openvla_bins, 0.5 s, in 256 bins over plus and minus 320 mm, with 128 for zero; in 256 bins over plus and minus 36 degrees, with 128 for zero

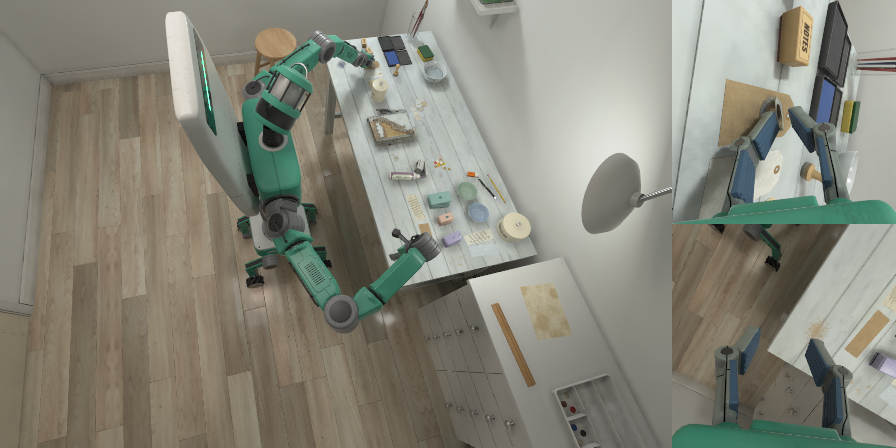R 237 108 1283, -22 16 96, 82 -50 27, 50. L 201 -923 1925, 48 -30 82, 46 -72 -53, 14. Base. Camera 1441, 7 -38 -92

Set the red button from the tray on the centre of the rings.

128 128 128 128 128 128 110 126 129 123 128 128 128 31 128 128 128
